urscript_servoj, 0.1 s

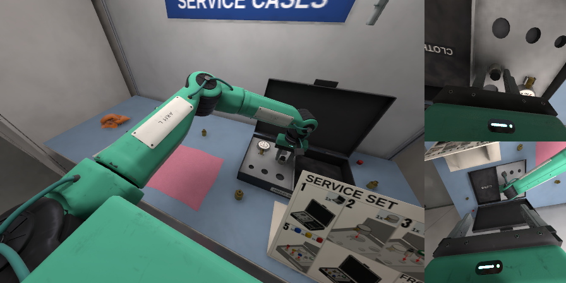R joints 134 19 -101 56 -56 115 -139, 616 -155 555, 0 0 -100, 0 100 0, 110. L joints 99 0 -114 69 -73 71 -116, 647 -74 65, 1 0 -100, -1 100 0, 38. Torso joints 623. Base. Head 26 43. Camera 131 35 569, 66 32 -69, 43 -90 0
servoj([2.3394, 0.3254, -1.7706, 0.9861, -0.9773, 2.0093, -2.4205]) # right
rq_move(0) # right
servoj([1.7275, 0.0062, -1.9883, 1.1989, -1.2681, 1.2441, -2.0164]) # left
rq_move(167) # left
set_torso([0.623])
set_base([0.000, 0.000, 0.0000])
set_head([0.4490, 0.7514])

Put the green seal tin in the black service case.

servoj([2.3397, 0.3258, -1.7705, 0.9871, -0.9771, 2.0091, -2.4198]) # right
servoj([1.7600, 0.0176, -1.9661, 1.2105, -1.2517, 1.2767, -2.0185]) # left
set_base([0.000, 0.000, -0.0001])
set_head([0.4487, 0.7527])
